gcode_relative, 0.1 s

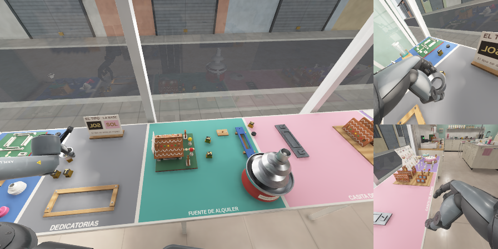R 345 -605 253, 59 1 -81, 1 -100 0, 42, tips 17 7 123, 27 86 125, 6 44 75, -13 40 67. L 450 617 126, 24 -4 -97, -13 -99 0, 40, tips 17 -17 123, 26 -74 124, 6 -73 124, -13 -42 57. Base. Camera 130 9 730, 69 8 -72, 11 -99 0

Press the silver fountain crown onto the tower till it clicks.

T1 G91 G1 X0.0 Y0.0 Z0.0 A0.0 B0.0 C0.0 S41.8
T2 G91 G1 X9.5 Y-21.1 Z8.1 A0.2 B0.0 C-2.8 S25.1
